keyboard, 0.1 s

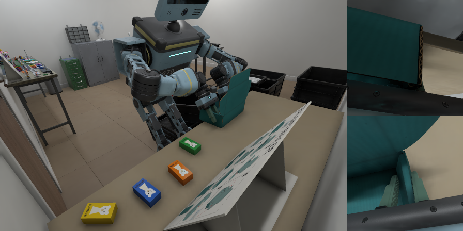R 185 442 714, 42 81 -42, -72 1 -70, 25. L 323 457 877, 40 82 -41, 71 0 70, 9. Base. Camera 478, -3 50 87, 100 5 0

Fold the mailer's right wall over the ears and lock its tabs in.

R> a1 s1 x10 L> x8
